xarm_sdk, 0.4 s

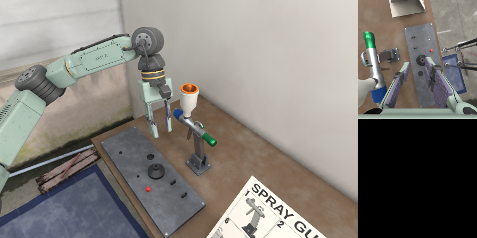R 702 6 1030, -6 -35 -93, -99 12 2, 36. Base. Camera 479 -380 1466, 45 60 -67, 83 -56 5
arm.set_servo_cartesian([702.0, 6.3, 1029.8, 178.5, -20.8, -96.3])
arm.set_gripper_position(252)
base.move(0.0, 0.0, 0.0)

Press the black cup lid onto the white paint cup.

arm.set_servo_cartesian([677.9, 0.0, 939.7, 179.6, -24.3, -112.5])
